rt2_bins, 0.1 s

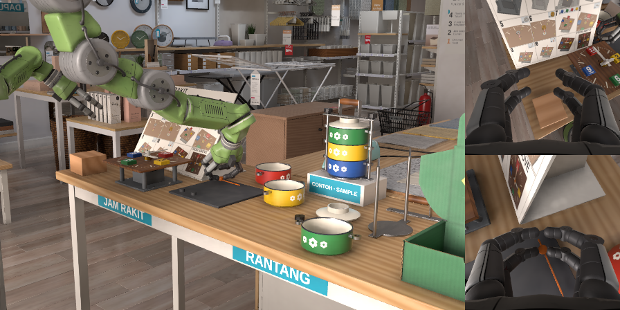R 653 -209 25, 35 51 -79, 82 -57 -1, 5, tips 18 -11 130, 18 10 130, -18 14 131, -18 -14 132. L 569 234 205, 61 -46 -64, -60 -80 0, 40, tips 18 28 146, 18 -28 146, -18 -28 146, -18 28 146. Base. Camera -736 -1157 462, 82 53 -22, 54 -84 0

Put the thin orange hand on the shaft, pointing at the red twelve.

0 117 135 138 129 128 145 235 128 128 128 128 128 128 128 128 128 128 128 128 128 128 128 128 128 128 174 128 128 128 128 128 128 128 128 128 128 128 128 128 128 128
